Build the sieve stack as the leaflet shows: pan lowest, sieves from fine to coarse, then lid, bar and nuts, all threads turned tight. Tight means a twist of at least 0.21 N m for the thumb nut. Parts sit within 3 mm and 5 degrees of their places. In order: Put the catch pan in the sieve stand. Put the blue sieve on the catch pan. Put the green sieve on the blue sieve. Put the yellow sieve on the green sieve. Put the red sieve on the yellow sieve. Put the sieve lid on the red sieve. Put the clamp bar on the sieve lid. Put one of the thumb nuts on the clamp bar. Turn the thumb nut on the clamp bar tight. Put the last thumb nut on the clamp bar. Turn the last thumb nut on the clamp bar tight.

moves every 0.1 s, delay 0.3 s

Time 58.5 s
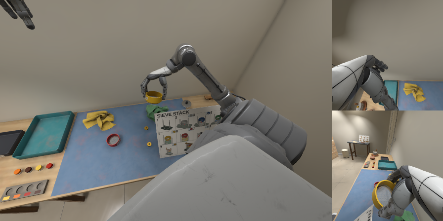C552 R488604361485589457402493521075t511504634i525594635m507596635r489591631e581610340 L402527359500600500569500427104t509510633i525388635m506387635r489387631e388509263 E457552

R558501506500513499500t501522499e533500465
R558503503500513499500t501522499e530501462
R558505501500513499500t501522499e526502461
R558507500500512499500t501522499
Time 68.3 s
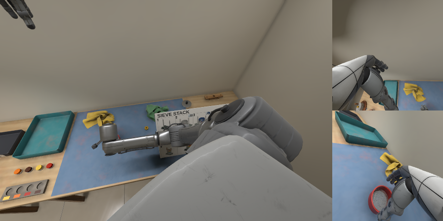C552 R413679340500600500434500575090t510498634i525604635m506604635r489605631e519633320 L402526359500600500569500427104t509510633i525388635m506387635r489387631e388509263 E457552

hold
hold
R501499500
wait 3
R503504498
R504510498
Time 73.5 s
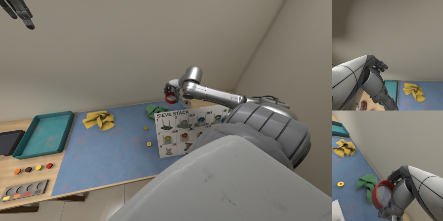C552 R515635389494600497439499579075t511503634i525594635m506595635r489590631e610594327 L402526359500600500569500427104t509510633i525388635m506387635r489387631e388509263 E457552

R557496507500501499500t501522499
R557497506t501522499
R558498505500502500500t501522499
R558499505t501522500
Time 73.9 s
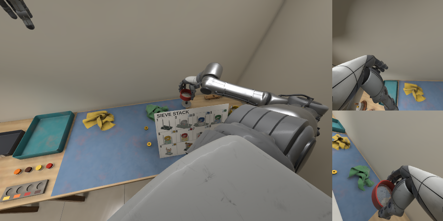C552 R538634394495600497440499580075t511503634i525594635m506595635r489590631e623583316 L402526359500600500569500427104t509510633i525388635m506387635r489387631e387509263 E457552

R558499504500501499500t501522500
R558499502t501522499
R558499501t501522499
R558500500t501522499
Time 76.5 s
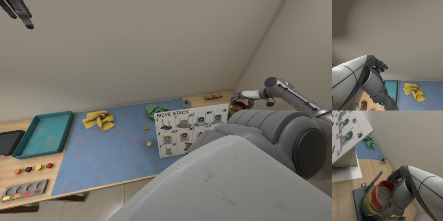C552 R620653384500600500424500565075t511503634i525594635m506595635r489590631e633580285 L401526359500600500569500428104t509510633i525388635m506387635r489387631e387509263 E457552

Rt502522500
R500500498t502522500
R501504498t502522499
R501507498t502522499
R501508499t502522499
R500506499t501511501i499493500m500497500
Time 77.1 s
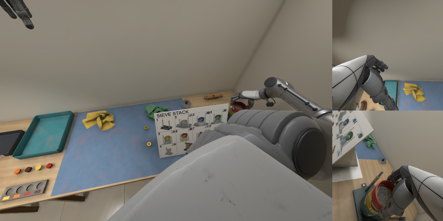C552 R621654383500600500424500565075t511503634i525594635m506595635r489590631e632581285 L401526359500600500569500427104t509510633i525388635m506387635r489387631e387509263 E457552

R500503498t500500501i500499500m500499500
R500500498t500499500i500501500m500501500r500501500
hold
Rt500500499i500501500m500501500r500502500
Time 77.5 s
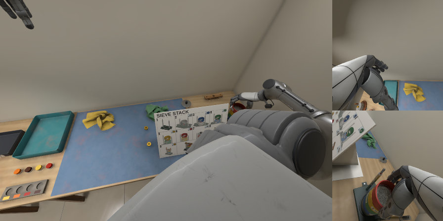C552 R621657383500600500424500565076t511502634i525594635m506595635r489590631e632582286 L401526359500600500569500428104t509510633i525388635m506387635r489387631e387509263 E457552

Rt500499500i500501500m500501500r500502500
Rt499496500i500505500m500505500r500506500
Rt499496500i500508500m500506500r500509500
Rt500498500m500505500r500510500
Rt500501500i499502500r500507500
Rt500502500
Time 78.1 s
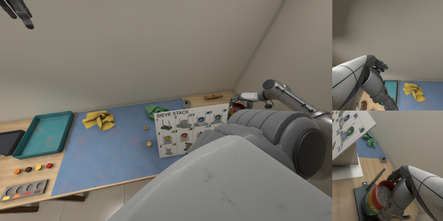C552 R621657383500600500424500565085t510498634i526599635m507600635r489595632e632582286 L401526360500600500569500428104t509510633i525388635m506387635r489387631e387509263 E457552

hold
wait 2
R500489499
R499479499500499500500t500502500i500498500m500498500r500499500e505485502
R496472500t501505500i500494500m500495500r500496500e506482502
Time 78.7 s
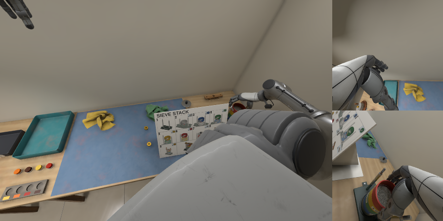C552 R621657383500600500424500565088t510499634i525603635m507603635r489604632e632582286 L401526359500600500569500428104t509510633i525388635m506387635r489387631e387509263 E457552

R491470502500498500500t501508500i500491500m500492500r500492500
R480467508500496500500t502510500i500490500m500490500r500490500
R468467513500494500500t502511500i500490500m500490500r500490500
R457471517500492500500t502511500i500490500m500489500r500490500
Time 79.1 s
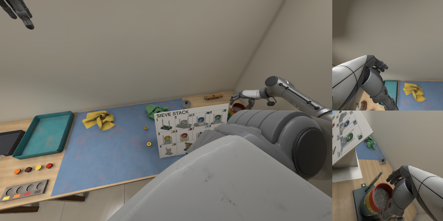C552 R620651384500600500423500564083t511501634i525600635m507601635r489602632e633578286 L401526359500600500569500427104t509510633i525388635m506387635r489387631e387509263 E457552

R451477519500491500500t502511500i500490500m500489500r500489500
R448483520500489501500t502510500i500490500m500489500r500489500e494492536
R447489521500488501500t501509500i500490500m500490500r500489500e490497541
R448497521500488500500t501507500i500495500m500495500r500495500e486502544
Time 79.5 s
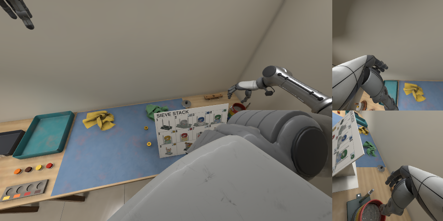C552 R606637390501600500417500556053t513516634i525585635m507586635r489587632e634571294 L401526360500600500569500428104t509510633i525388635m506387635r489387631e387509263 E457552

R447504522500487500500t500502500i500496500m500496500r500496500e482505546
R448511522500486501500t500502500m500498500e478508547
R450516523501485501500t500502499i500497499m500498499
R454523523501486501500t500499500i501500500m500500499
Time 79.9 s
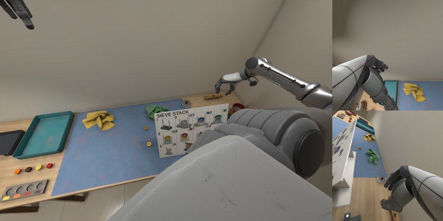C552 R584635399501600500409501542032t515527634i525575635m506575635r489576632e629571310 L401526359500600500569500427104t509510633i525388635m506387635r489387631e387509263 E457552

R457528523501487501500t500499500i501500500
R461534522501488500500t500505500i500497500m500498500
R464538521501489500500t501511498i499494499m500497500
R468543520501490500500t501512497i499494498m500496499
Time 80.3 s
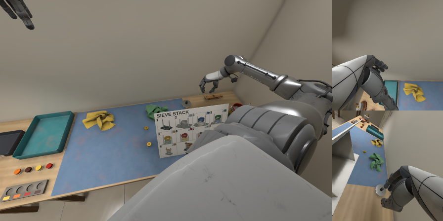C552 R565643409500600499403500523029t515527634i525573635m506573635r489574632e618577328 L402527359500600500569500427104t509510633i525388635m506387635r489387631e387509263 E457552

R471545519501490500500t499496501i500504501m500502501
R475545517501491500500m500503501
R480542514501492500500
R487533508501494500500
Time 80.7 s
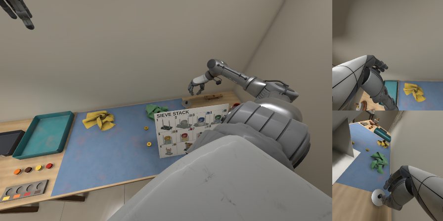C552 R551660418500600499400500507014t517538632i524567634m506570634r489574632e600590341 L402526359500600500569500427104t509510633i525388635m506387635r489387631e387509262 E457552

R493522502501495500500
R498511499
hold
hold
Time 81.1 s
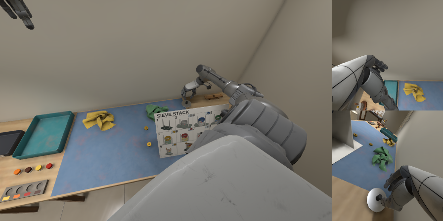C552 R544676424500600499400500496028t515529634i525573636m506573635r489574632e585598347 L402527359500600500569500428104t509510633i525388635m506387635r489387631e388509262 E457552

hold
R501504498
R503510499
R502514499
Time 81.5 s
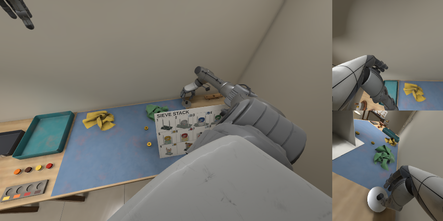C552 R543678424500600500400500495028t515529634i525573636m506573635r489574632e584599348 L402526359500600500569500427104t509510633i525388635m506387635r489387631e387509262 E457552

R501515498t500502500i500497500m500498500r500498500
R500513498t501505500i500494500m500495500r500494500
R500509498t501505500i500494500m500495500
Rt501504500i500494500m500495500r500494500
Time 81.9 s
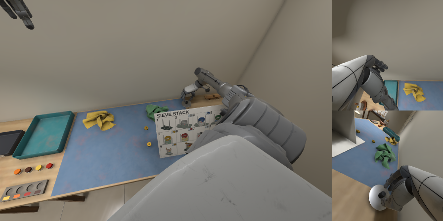C552 R544682424500600500400500495028t515529634i525573636m506573635r489574632e580601349 L402526359500600500569500428104t509510633i525388635m506387635r489387631e387509262 E457552

Rt501504500i500499499m500495500r500494500
R500498498m500495500r500494500
Rt501504500i500501500m500495500r500494500
Rt500499500i500501500m500499500r500497500
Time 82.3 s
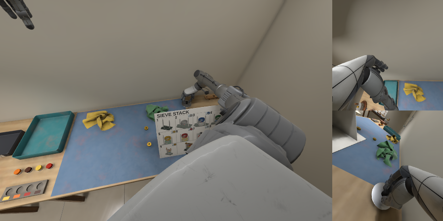C552 R544686424500600500400500495016t516534634i525566636m506567635r489567632e578602349 L402526359500600500569500427104t509510633i525388635m506387635r489387631e387509262 E457552

Rt500506498i499497499m500498498
Rt501511496i499495498m500497498
Rt501512496i499494498
R500497498t501513496i499493498m500496498
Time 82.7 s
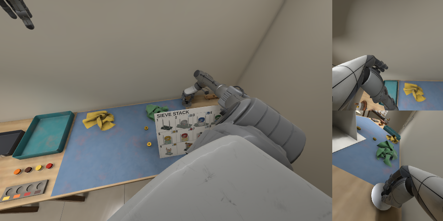C552 R544686424500600500400500495014t516535634i525567635m506564636r489560632e578602349 L402526359500600500569500428104t509510633i525388635m506387635r489387631e387509262 E457552

R500490498t501512496m500495498
R502480498500501500500t500512496
R508467497500503500500t500511496
R515458495500504500500t500511497
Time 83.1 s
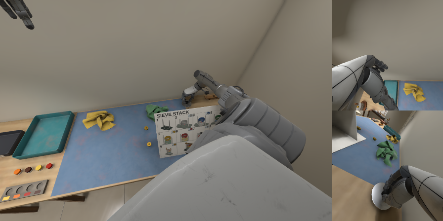C552 R544686424500600500400500495010t517538633i524566635m507564635r489560632e578602349 L402526359500600500569500427104t509510633i525388635m506387635r489387631e387509262 E457552

R524454492500505500500t500513496i499492498e538476490
R530454490500505500500t501515495i499491497m499494497
R535457489500505500500t501518493i499490496m499493497
R537459487500505500500t501517493
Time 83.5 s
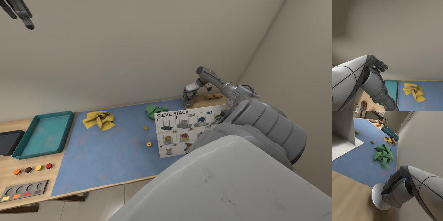C552 R548672423501600500400501499010t517538633i524566635m507564635r489560632e593594344 L402526359500600500569500427104t509510633i525388635m506387635r489387631e387509262 E457552

R540463484500506500500t501517494i499489497r500499500
R542466482500506500500t500516494
R544469479499506500500t500516494i498488496
R544471477499506500500t500516494
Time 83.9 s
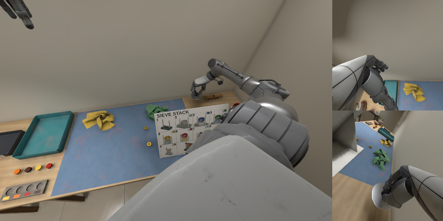C552 R560657420501600501400501505009t517539633i525566635m506563635r489560632e605586339 L402526359500600500569500428104t509510633i525388635m506387635r489387631e387509262 E457552

R546475476500506500500t500516494
R547479475500506500500t500517494e523482471
R549484474499507500500t500516494e520485472
R550487475499507500500t500516494e516490474
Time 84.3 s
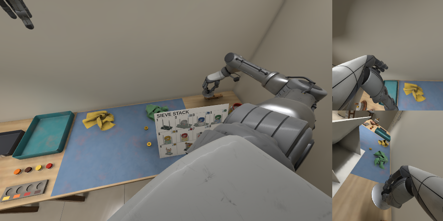C552 R579643411502600501401501515008t517539633i525566635m506562635r489560632e621573324 L402526359500600500569500427104t509510633i525388635m506387635r489387631e387509262 E457552

R551492476499508500500t500516494e513495474
R551496476500508500500t500517494m501495498e512496474
R547502475500509500500t500516494
R540507473499511500500t500516494
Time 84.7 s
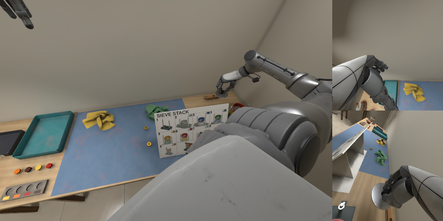C552 R599637402501600501403501524008t517539633i525566635m506562635r489560632e629568312 L401526359500600500569500427104t509510633i525388635m506387635r489387631e387509263 E457552

R530513470499512500500t500516494
R520517469500513501500t499516494
R511516475500512501500t499516494
R505512484500510500500t499516494
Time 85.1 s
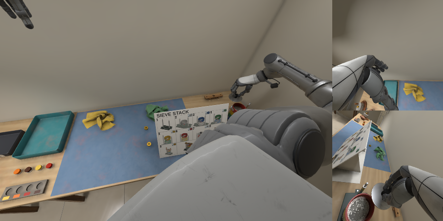C552 R617639392501600500407501538008t517539633i525566635m507562635r489560632e633569299 L401526359500600500569500427104t509510633i525388635m506387635r489387631e387509263 E457552

R501506492t499516494
Rt499516494
R499499499500500500500t499516494
Rt499516494
